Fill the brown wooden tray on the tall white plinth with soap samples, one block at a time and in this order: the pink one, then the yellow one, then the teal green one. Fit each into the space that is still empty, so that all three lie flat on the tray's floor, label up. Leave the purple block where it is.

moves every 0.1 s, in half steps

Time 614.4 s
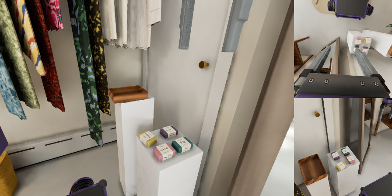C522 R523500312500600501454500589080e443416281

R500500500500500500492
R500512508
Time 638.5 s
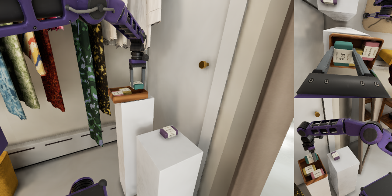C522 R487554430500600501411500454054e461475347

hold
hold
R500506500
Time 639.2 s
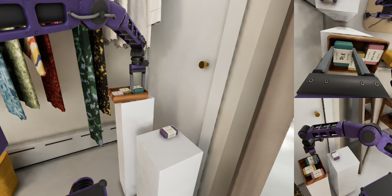C522 R487561430500600501411500454054e462477348

R500536500
R500524500
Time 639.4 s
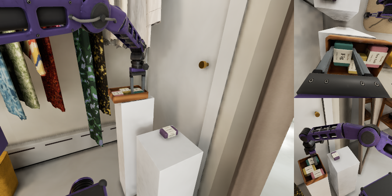C522 R487565430500600500411500454054e462479348

R500512500
hold
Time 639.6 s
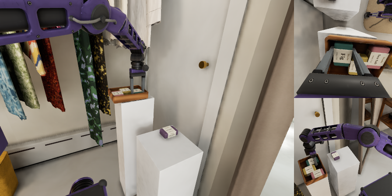C522 R487566430500600501411500454054e462480348

hold
R500502498498500500510
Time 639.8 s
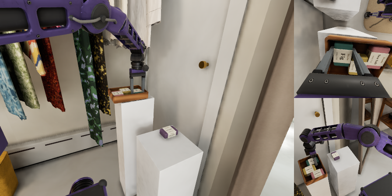C522 R487566430500600501411500454054e462480348

R500502498498500500504
R500498500
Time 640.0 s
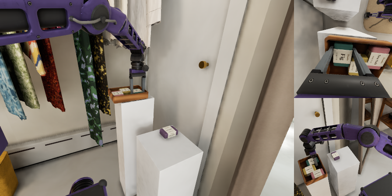C522 R487566430500600500411500454058e462480348

R500478500
R500458500
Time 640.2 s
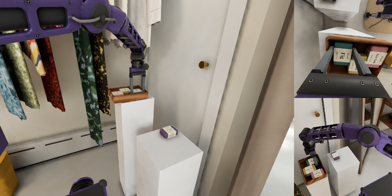C522 R487563430500600500411500454058e462479348

R500436500
R500422498500500500522
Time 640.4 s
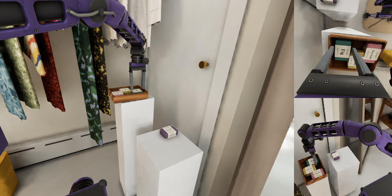C522 R487555430500600500411500454058e461476348

R496414490
R492414478
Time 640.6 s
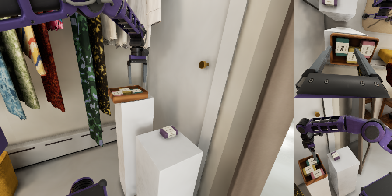C522 R486546428500600501411500454079e461471346

R484422466
R480432458
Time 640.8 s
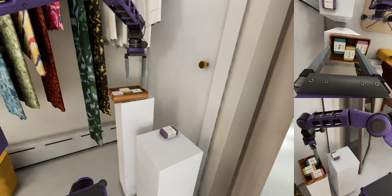C522 R484538425500600501412500453080e460463342

R482448458
R486464466
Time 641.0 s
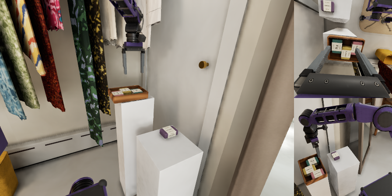C522 R482532420500600501412500453080e460455337

R492482482
R496494494
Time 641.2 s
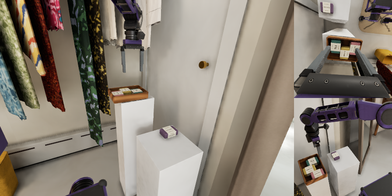C522 R482531419500600501412500453080e460452335

hold
hold
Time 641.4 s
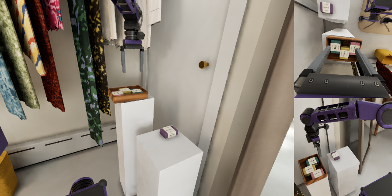C522 R482531419500600500412500453080e460451335

hold
hold
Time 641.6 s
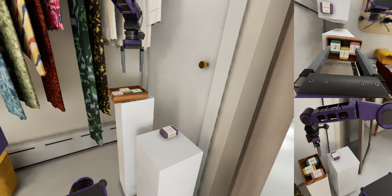C522 R482531419500600500412500453080e460452335

hold
hold
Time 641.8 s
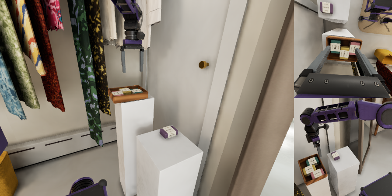C522 R482531419500600500412500453080e460452335

hold
hold
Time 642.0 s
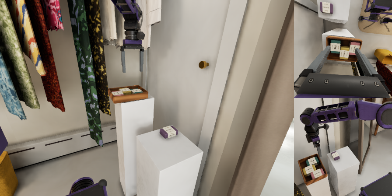C522 R482531419500600500412500453080e460452335

done
